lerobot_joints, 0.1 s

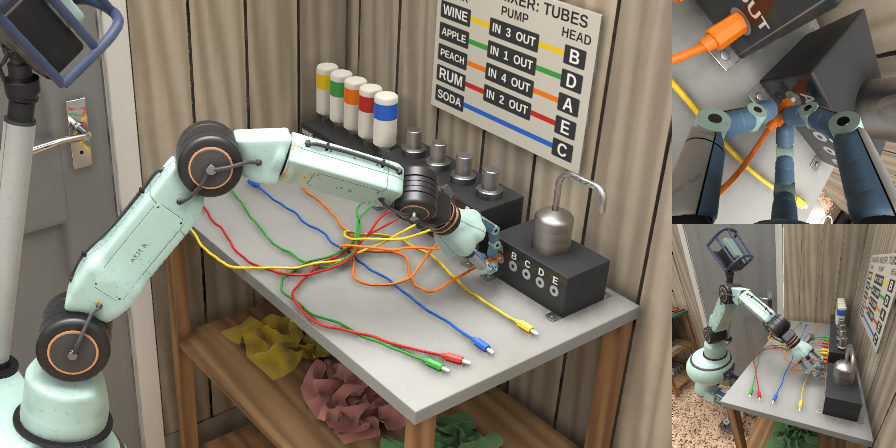R joints 26 20 77 41 32 12, 691 -233 57, 71 -3 -70, 31 -89 35, 10, tips 0 -15 146, 6 4 142, -14 9 147. Torso joints 25. Base. Camera -454 -1343 975, 51 71 -48, 82 -58 1
{"j1.pos": 26.1, "j2.pos": 20.3, "j3.pos": 77.3, "j4.pos": 41.3, "j5.pos": 32.2, "j6.pos": 12.1, "grip.pos": 7, "thumb_x.pos": 0.0, "thumb_y.pos": -15.4, "thumb_z.pos": 145.8, "index_x.pos": 6.3, "index_y.pos": 3.7, "index_z.pos": 142.4, "middle_x.pos": -14.0, "middle_y.pos": 9.2, "middle_z.pos": 146.9, "t1.pos": 24.9, "forward.pos": 0.0, "left.pos": 0.0, "turn_left.pos": 0.0}

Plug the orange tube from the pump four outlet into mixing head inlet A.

{"j1.pos": 27.1, "j2.pos": 18.9, "j3.pos": 80.4, "j4.pos": 46.7, "j5.pos": 31.7, "j6.pos": 5.1, "grip.pos": 9, "thumb_x.pos": 0.0, "thumb_y.pos": -17.0, "thumb_z.pos": 145.6, "index_x.pos": 8.6, "index_y.pos": 4.2, "index_z.pos": 142.4, "middle_x.pos": -14.9, "middle_y.pos": 9.1, "middle_z.pos": 146.4, "t1.pos": 25.0, "forward.pos": -0.1, "left.pos": 0.0, "turn_left.pos": 0.0}
